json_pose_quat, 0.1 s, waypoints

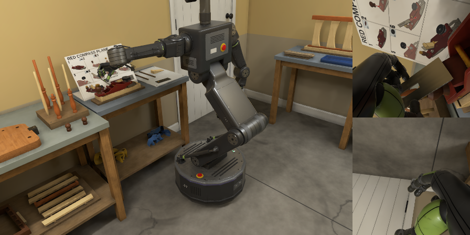R 181 -361 435, 81 -59 4, 15 13 -98, 70, tips 15 5 124, 24 89 125, 6 90 126, -10 40 66, -22 39 60. L 443 490 895, 0 76 -65, -99 -8 -10, 23, tips 17 -21 106, 16 -73 107, 6 -44 70, -10 -41 62, -22 -40 56. Base. Camera -1033 1173 1443, 67 -57 -48, -68 -73 -7
{"right": {"position": [0.181, -0.361, 0.435], "rotation": [0.389, -0.251, 0.645, -0.609], "gripper": 0.070, "thumb": [0.015, 0.005, 0.124], "index": [0.024, 0.089, 0.125], "middle": [0.006, 0.090, 0.126], "ring": [-0.010, 0.040, 0.066], "little": [-0.022, 0.039, 0.060]}, "left": {"position": [0.443, 0.490, 0.895], "rotation": [0.313, -0.681, 0.603, 0.273], "gripper": 0.023, "thumb": [0.017, -0.021, 0.106], "index": [0.016, -0.073, 0.107], "middle": [0.006, -0.044, 0.070], "ring": [-0.010, -0.041, 0.062], "little": [-0.022, -0.040, 0.056]}, "base": [0.000, 0.000, 0.000]}

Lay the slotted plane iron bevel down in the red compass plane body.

{"right": {"rotation": [0.389, -0.251, 0.646, -0.607], "thumb": [0.015, 0.004, 0.125], "index": [0.024, 0.089, 0.126], "little": [-0.021, 0.039, 0.060]}, "left": {"position": [0.444, 0.488, 0.890], "rotation": [0.308, -0.685, 0.601, 0.273], "gripper": 0.008, "thumb": [0.017, -0.024, 0.106], "index": [0.018, -0.070, 0.107], "ring": [-0.011, -0.041, 0.061], "little": [-0.021, -0.040, 0.055]}}
